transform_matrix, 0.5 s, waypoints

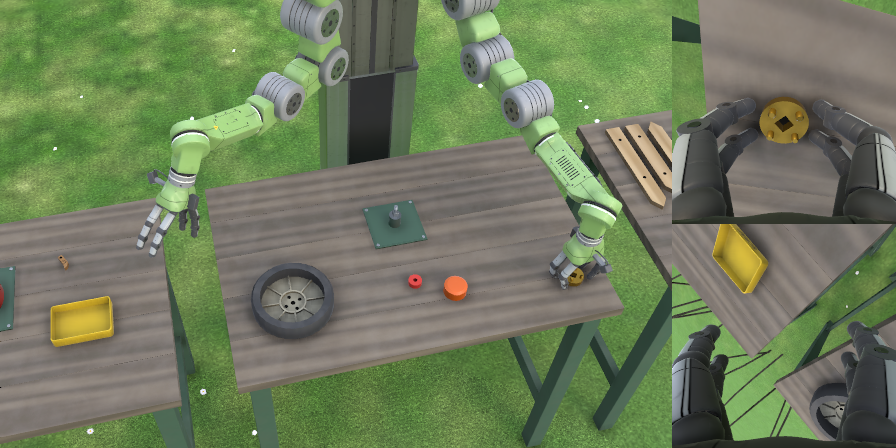R 433 -619 185, 30 -36 -88, -62 63 -47, 126, tips 18 -74 147, 18 74 147, -18 74 147, -18 -74 147. L 638 338 15, 0 0 -100, 18 -98 0, 58, tips 18 37 146, 18 -37 146, -18 -37 146, -18 37 146. Base. Camera 1602 -488 1593, -62 14 -77, 23 97 0
right matrix: -0.725 -0.619 0.301 0.433 -0.687 0.630 -0.362 -0.619 0.035 -0.469 -0.882 0.185; gripper: 0.126; thumb: 0.018 -0.074 0.147; index: 0.018 0.074 0.147; middle: -0.018 0.074 0.147; ring: -0.018 -0.074 0.147
left matrix: 0.984 0.180 -0.002 0.638 0.180 -0.984 0.001 0.338 -0.002 -0.001 -1.000 0.015; gripper: 0.058; thumb: 0.018 0.037 0.146; index: 0.018 -0.037 0.146; middle: -0.018 -0.037 0.146; ring: -0.018 0.037 0.146
base: 0.000 0.000 0.000

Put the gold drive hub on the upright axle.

right matrix: -0.725 -0.619 0.300 0.434 -0.687 0.630 -0.362 -0.619 0.035 -0.469 -0.882 0.185
left matrix: 0.984 0.180 -0.002 0.638 0.180 -0.984 -0.001 0.338 -0.002 0.000 -1.000 0.013; gripper: 0.040; thumb: 0.018 0.027 0.146; index: 0.018 -0.029 0.146; middle: -0.018 -0.030 0.147; ring: -0.018 0.030 0.146
